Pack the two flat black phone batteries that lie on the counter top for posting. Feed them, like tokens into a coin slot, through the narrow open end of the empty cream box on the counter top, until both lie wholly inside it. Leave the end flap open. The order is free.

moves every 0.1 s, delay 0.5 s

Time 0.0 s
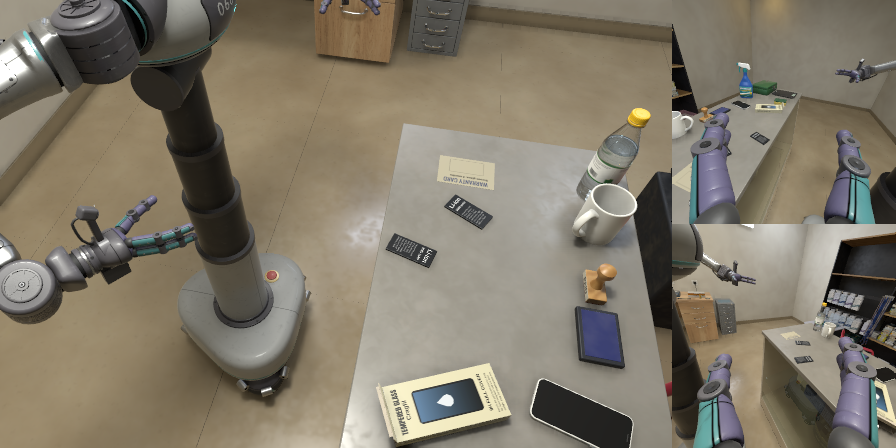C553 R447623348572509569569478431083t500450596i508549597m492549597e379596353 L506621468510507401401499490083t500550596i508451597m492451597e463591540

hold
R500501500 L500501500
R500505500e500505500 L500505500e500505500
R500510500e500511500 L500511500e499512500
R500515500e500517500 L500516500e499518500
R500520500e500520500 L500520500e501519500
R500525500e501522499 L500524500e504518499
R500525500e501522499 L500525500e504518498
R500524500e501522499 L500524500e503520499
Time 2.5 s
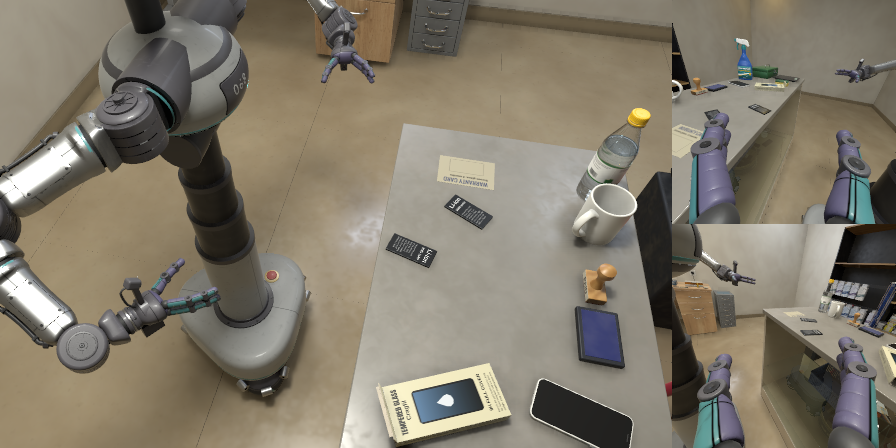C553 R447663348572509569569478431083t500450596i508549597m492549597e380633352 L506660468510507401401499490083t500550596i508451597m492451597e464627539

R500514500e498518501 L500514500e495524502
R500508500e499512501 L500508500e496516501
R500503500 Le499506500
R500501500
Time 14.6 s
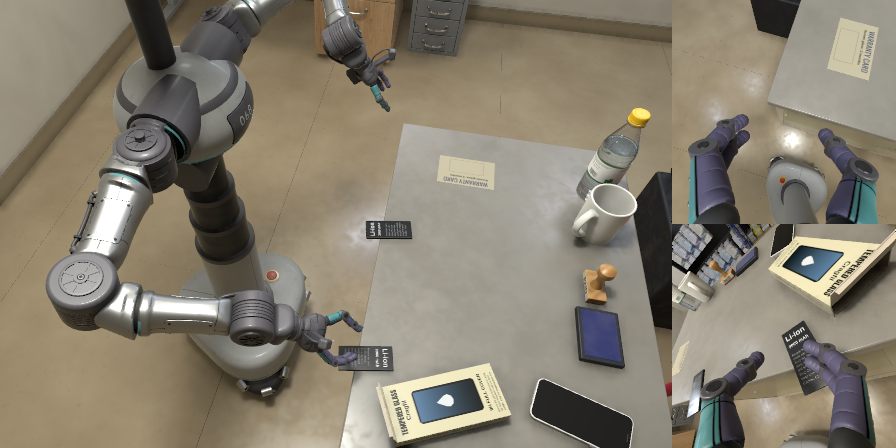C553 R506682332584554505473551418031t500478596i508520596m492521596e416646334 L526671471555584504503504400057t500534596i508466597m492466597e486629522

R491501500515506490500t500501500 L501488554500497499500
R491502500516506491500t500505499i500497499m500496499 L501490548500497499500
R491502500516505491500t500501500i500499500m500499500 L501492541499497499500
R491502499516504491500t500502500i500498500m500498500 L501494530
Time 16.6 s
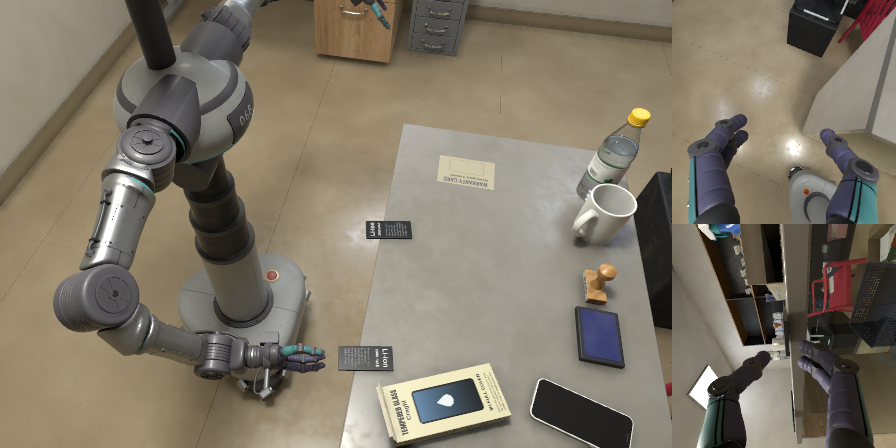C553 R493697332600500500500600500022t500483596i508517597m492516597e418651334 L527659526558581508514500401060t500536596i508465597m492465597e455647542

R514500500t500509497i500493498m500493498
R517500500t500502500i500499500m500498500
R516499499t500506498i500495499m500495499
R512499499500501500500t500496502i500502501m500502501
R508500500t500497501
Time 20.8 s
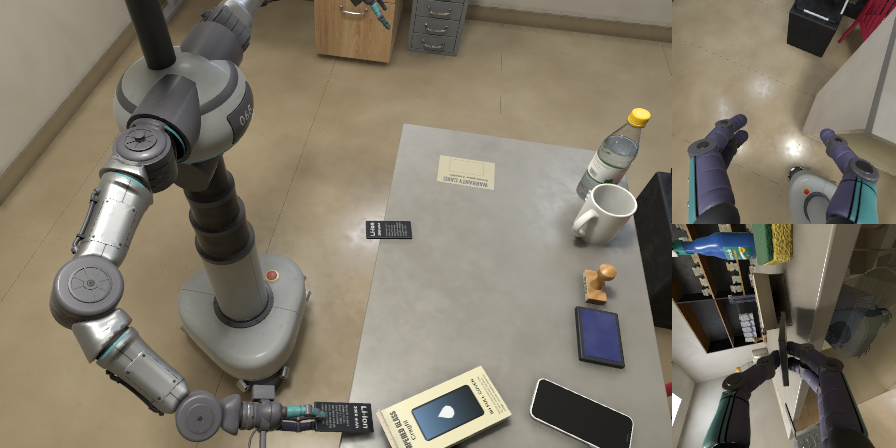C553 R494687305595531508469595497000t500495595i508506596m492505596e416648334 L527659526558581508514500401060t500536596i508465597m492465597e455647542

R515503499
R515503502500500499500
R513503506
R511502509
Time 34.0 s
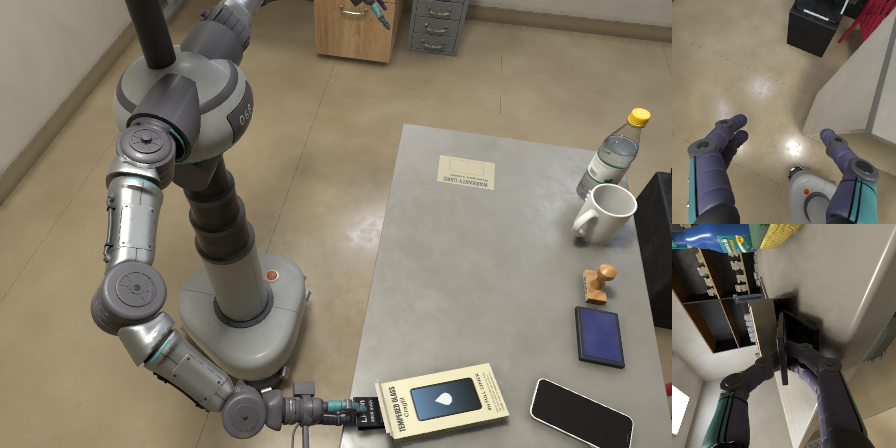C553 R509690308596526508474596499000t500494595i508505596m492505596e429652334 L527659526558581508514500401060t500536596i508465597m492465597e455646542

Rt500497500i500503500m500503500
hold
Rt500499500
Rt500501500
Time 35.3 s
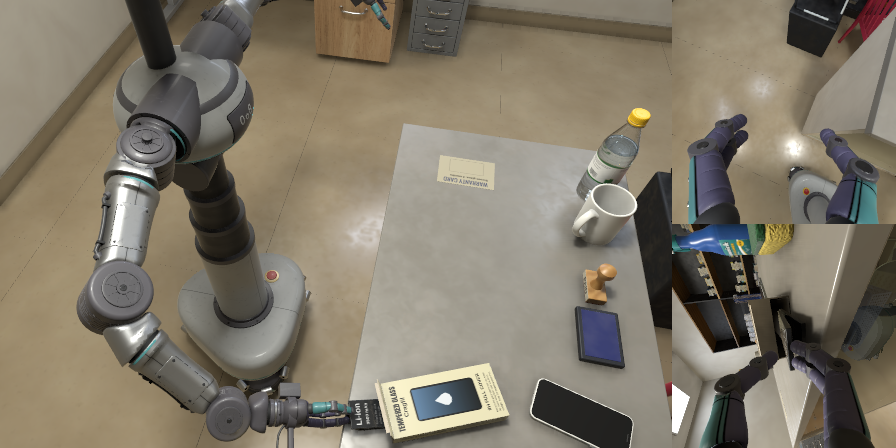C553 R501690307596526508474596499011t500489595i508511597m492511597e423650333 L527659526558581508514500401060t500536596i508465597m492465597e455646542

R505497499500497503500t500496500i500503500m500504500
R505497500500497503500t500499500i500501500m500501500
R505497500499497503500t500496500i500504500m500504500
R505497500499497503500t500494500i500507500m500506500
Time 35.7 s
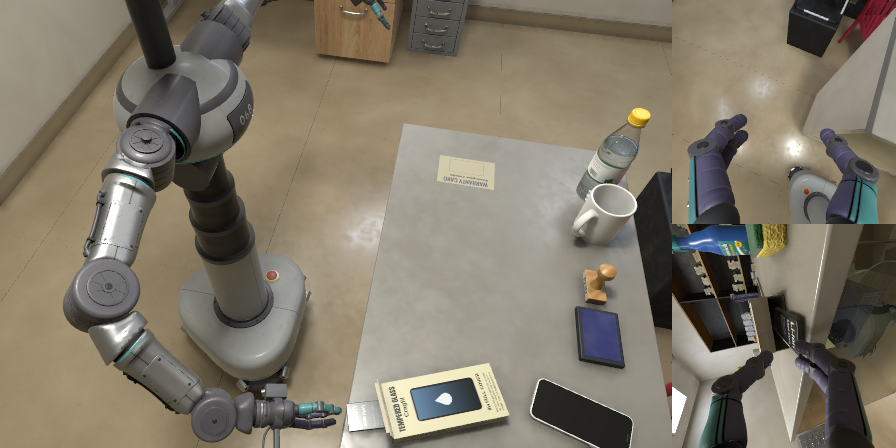C553 R499690307595529509471596498018t500485596i508514597m492514597e421649333 L527659526558581508514500401060t500536596i508465597m492465597e455646542

R504497499499498503500t500491500i500509500m500510500
R503498499499498502500t500489500i500511500m500511500
R503498500500498501500
R502499501500499501500
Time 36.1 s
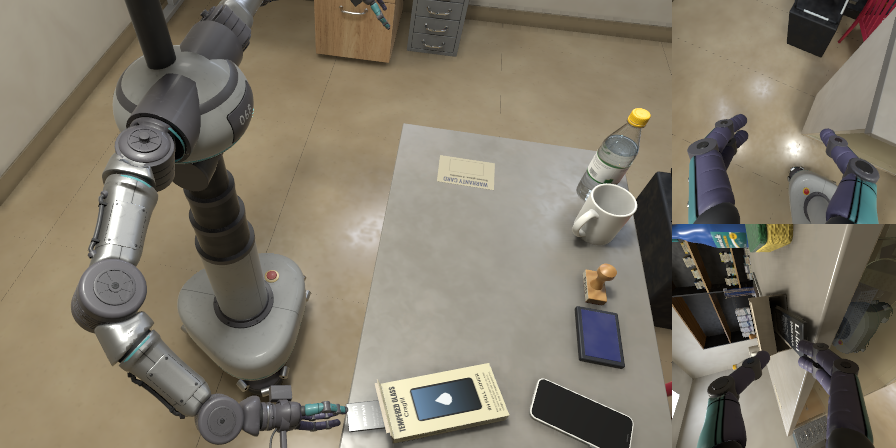C553 R501689307593533514467594496023t500482596i508517597m492517597e423649333 L527659526558581508514500401060t500536596i508465597m492465597e455646542

hold
hold
hold
R502500500
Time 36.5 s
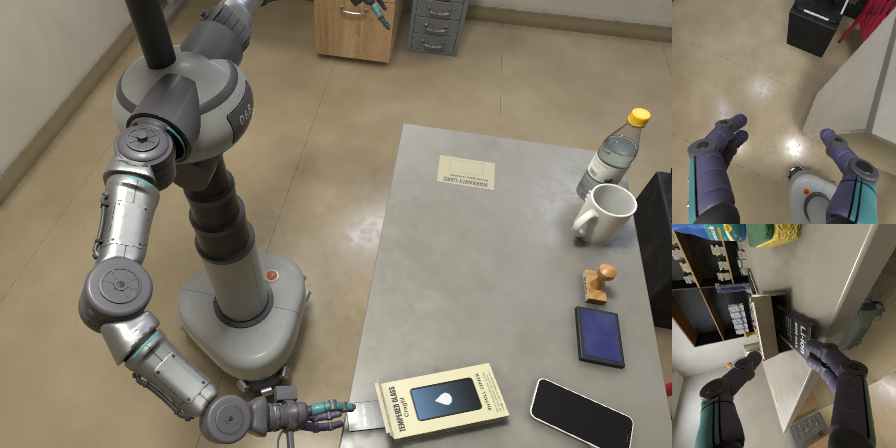C553 R503688307592537516464593494040t500474597i508525597m492525597e426649333 L527659526558581508514500401060t500536596i508465597m492465597e455646542

R504500500
R507500501
R510500501
R513500502
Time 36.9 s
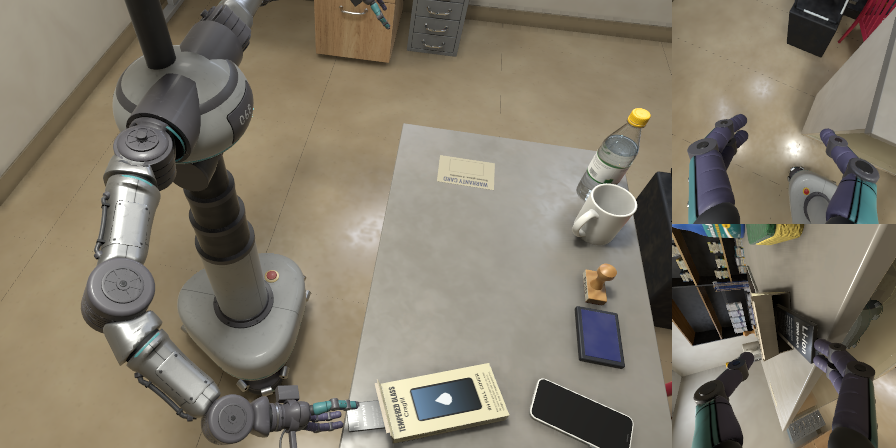C553 R503688307591538517463593493050t500469596i508530597m492530597e426649333 L527659526558581508514500401060t500536596i508465597m492465597e455646542

R513500502
R513500502
R514500503
R514500503
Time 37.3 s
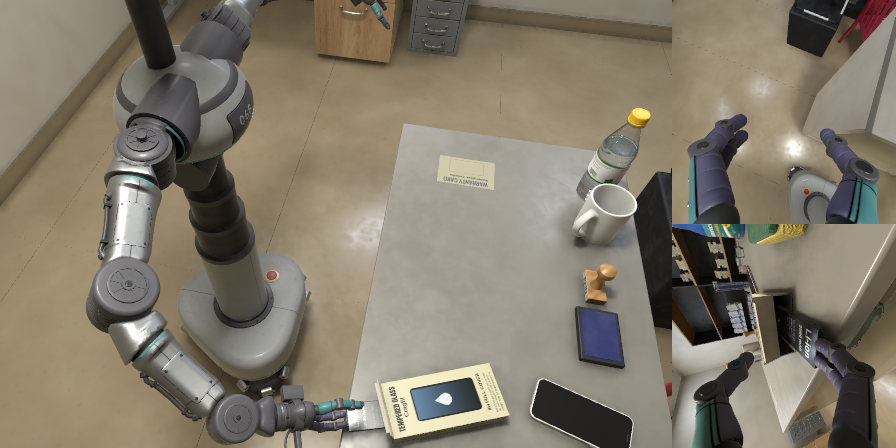C553 R505688307591538517463593493050t500469596i508530597m492530597e428649334 L527659526558581508514500401060t500536596i508465597m492465597e455646542

R514500503
R513500503
R513500502
R512500502
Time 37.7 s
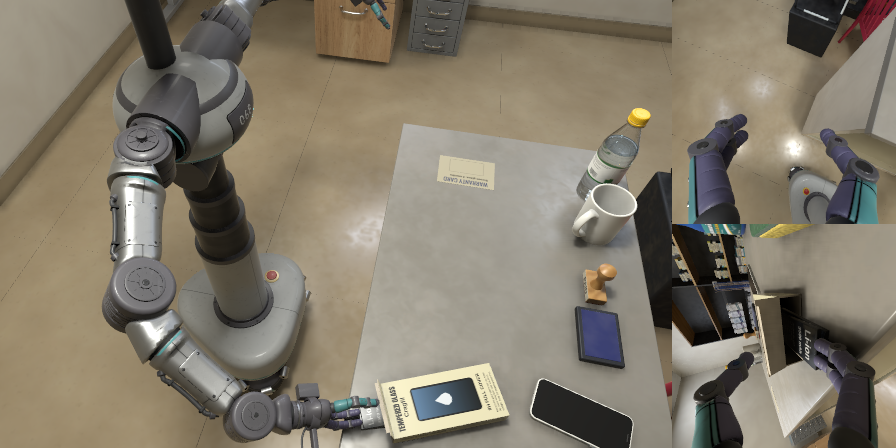C553 R511688308591538517463593493050t500469596i508530597m492530597e433650334 L527659526558581508514500401060t500536596i508465597m492465597e455646542

R511500502i500502499
R510500502
R510500502m500502499
R507500502i500502500
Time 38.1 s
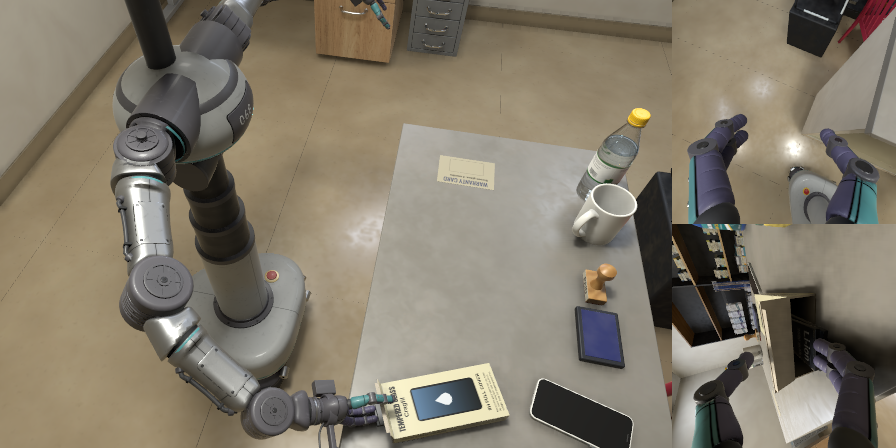C553 R517688309591538517463593493049t500469596i508529597m492529597e438651335 L527659526558581508514500401060t500536596i508465597m492465597e455646542

R505500501
hold
R497500499m500500501
R478500496
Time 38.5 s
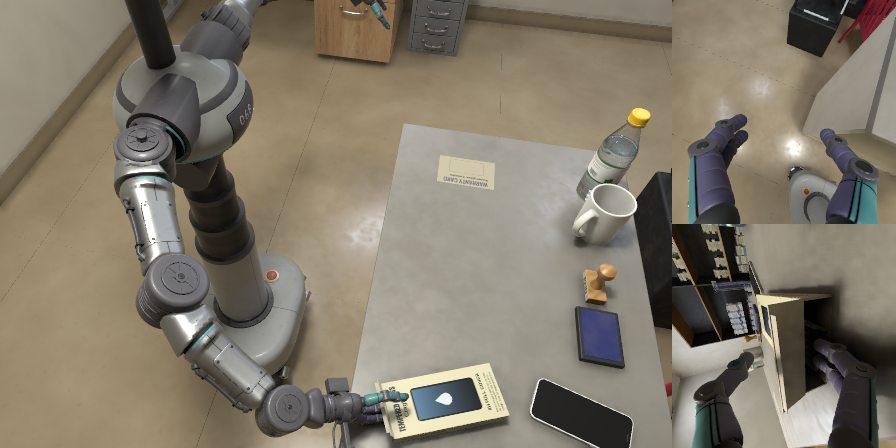C553 R522688310591538517463593493049t500469596i508530596m492529597e443652337 L527659526558581508514500401060t500536596i508465597m492465597e455646542

R460498493
R465495494i500500501
R480492496
R483487496499499502500i500499500 L501500500
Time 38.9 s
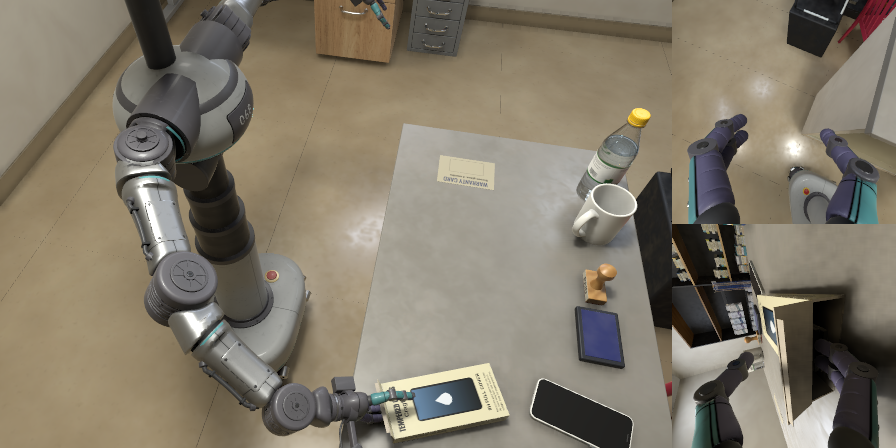C553 R523688310591538517463593493050t500469596i508530596m492530596e446652338 L527659526558581508514500401060t500536596i508465597m492465597e455646542

R478482496499499503500
R474479496500500503500
R475479495500500504500
R481484496
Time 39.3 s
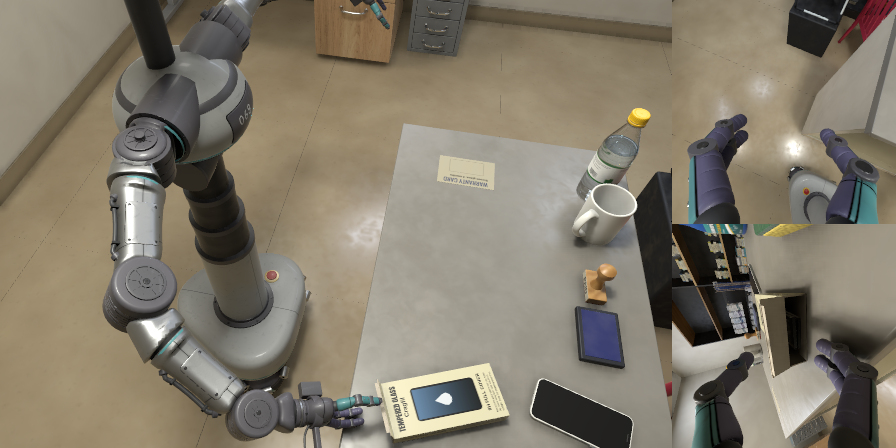C553 R511687308591538517463593493051t500469596i508531597m492530597e433649334 L527659526558581508514500401060t500536596i508465597m492465597e455646542

R488490498499500502500
R494495499
hold
hold
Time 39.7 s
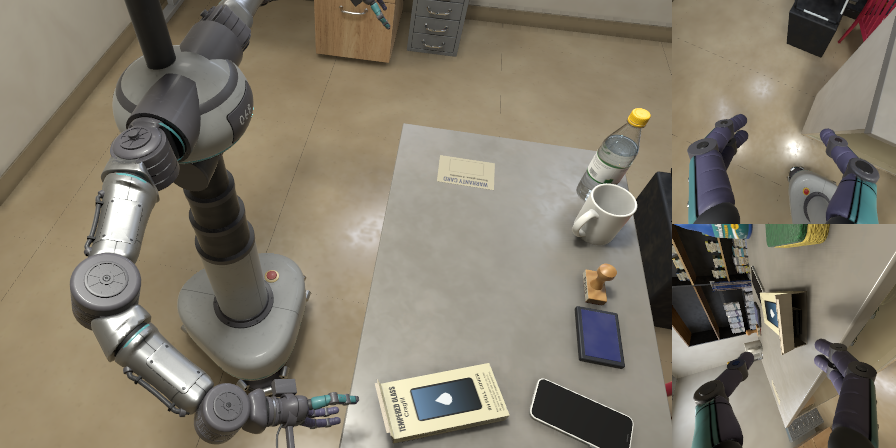C553 R501679306589541517459591492050t500469596i508530597m492530597e423646333 L527659526558581508514500401060t500536596i508465597m492465597e455646542

hold
hold
hold
hold
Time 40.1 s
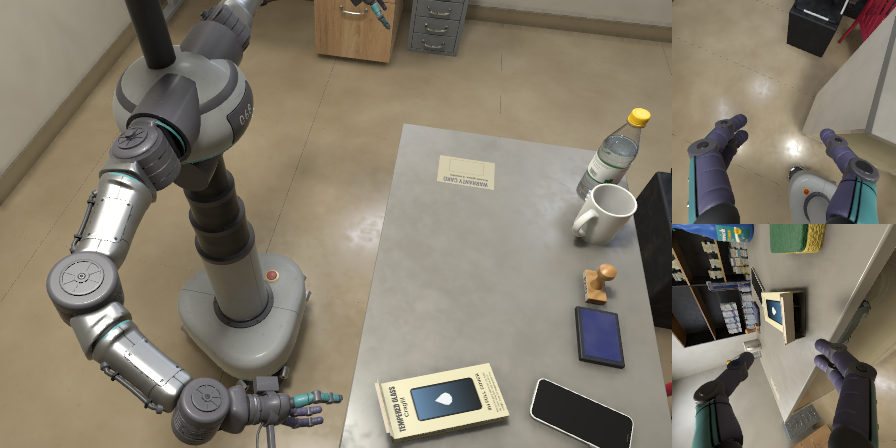C553 R496675305588544517457590491050t500469596i508530597m492530597e417645333 L527659526558581508514500401060t500536596i508465597m492465597e455646542

hold
hold
hold
hold
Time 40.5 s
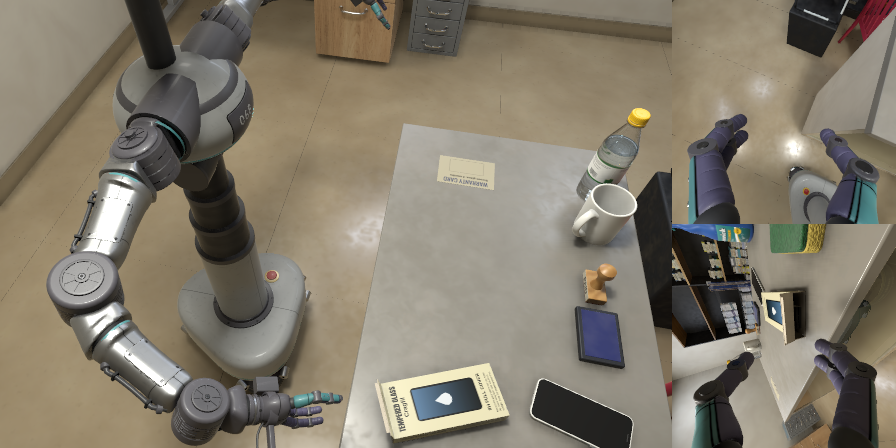C553 R496675305588544517457590491050t500469596i508530597m492530597e417645333 L527659526558581508514500401060t500536596i508465597m492465597e455646542

hold
hold
hold
hold
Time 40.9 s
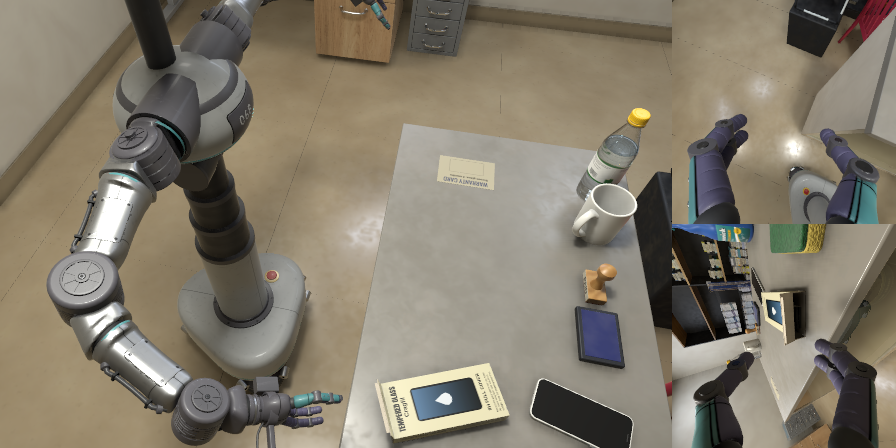C553 R497675305588544517457590491050t500469596i508530597m492530597e417645333 L527659526558581508514500401060t500536596i508465597m492465597e455646542

done
